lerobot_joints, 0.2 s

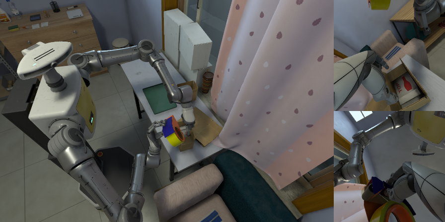R joints 36 58 -82 123 52 79 -96, 501 -140 1114, 74 18 64, -62 53 57, 0, tips 17 43 133, 25 56 135, 7 56 134, -11 54 130. L joints 85 33 -91 91 101 -35 -17, 645 -67 922, 0 0 -100, -10 99 0, 55, tips 11 -3 134, 16 -100 135, 7 -47 80, -11 -43 71. Torso joints 747. Base. Camera 414 -650 1881, 11 60 -79, 98 -19 0
{"right_j1.pos": 36.1, "right_j2.pos": 57.9, "right_j3.pos": -82.1, "right_j4.pos": 122.9, "right_j5.pos": 51.6, "right_j6.pos": 79.3, "right_j7.pos": -96.5, "right_grip.pos": 0, "right_thumb_x.pos": 17.4, "right_thumb_y.pos": 43.0, "right_thumb_z.pos": 133.0, "right_index_x.pos": 25.4, "right_index_y.pos": 56.3, "right_index_z.pos": 135.5, "right_middle_x.pos": 6.7, "right_middle_y.pos": 56.0, "right_middle_z.pos": 134.3, "right_ring_x.pos": -11.4, "right_ring_y.pos": 53.9, "right_ring_z.pos": 130.0, "left_j1.pos": 85.5, "left_j2.pos": 33.1, "left_j3.pos": -91.1, "left_j4.pos": 90.6, "left_j5.pos": 100.7, "left_j6.pos": -34.8, "left_j7.pos": -16.9, "left_grip.pos": 53, "left_thumb_x.pos": 10.8, "left_thumb_y.pos": -2.7, "left_thumb_z.pos": 133.6, "left_index_x.pos": 16.2, "left_index_y.pos": -99.9, "left_index_z.pos": 135.2, "left_middle_x.pos": 6.9, "left_middle_y.pos": -47.1, "left_middle_z.pos": 80.0, "left_ring_x.pos": -10.5, "left_ring_y.pos": -43.5, "left_ring_z.pos": 70.8, "t1.pos": 746.7, "forward.pos": 0.0, "left.pos": 0.0, "turn_left.pos": 0.0}

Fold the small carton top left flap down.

{"right_j1.pos": 32.9, "right_j2.pos": 56.7, "right_j3.pos": -80.7, "right_j4.pos": 128.0, "right_j5.pos": 63.4, "right_j6.pos": 74.8, "right_j7.pos": -103.2, "right_grip.pos": 0, "right_thumb_x.pos": 10.4, "right_thumb_y.pos": 77.0, "right_thumb_z.pos": 115.0, "right_index_x.pos": 18.9, "right_index_y.pos": 31.5, "right_index_z.pos": 121.6, "right_middle_x.pos": 6.0, "right_middle_y.pos": 52.0, "right_middle_z.pos": 132.3, "right_ring_x.pos": -11.2, "right_ring_y.pos": 49.2, "right_ring_z.pos": 127.6, "left_j1.pos": 85.5, "left_j2.pos": 33.1, "left_j3.pos": -91.2, "left_j4.pos": 90.6, "left_j5.pos": 100.6, "left_j6.pos": -34.8, "left_j7.pos": -16.8, "left_grip.pos": 52, "left_thumb_x.pos": 10.7, "left_thumb_y.pos": -2.6, "left_thumb_z.pos": 133.6, "left_index_x.pos": 16.2, "left_index_y.pos": -99.2, "left_index_z.pos": 135.0, "left_middle_x.pos": 6.9, "left_middle_y.pos": -47.2, "left_middle_z.pos": 79.7, "left_ring_x.pos": -10.5, "left_ring_y.pos": -43.3, "left_ring_z.pos": 70.2, "t1.pos": 747.1, "forward.pos": 0.0, "left.pos": 0.0, "turn_left.pos": 0.0}
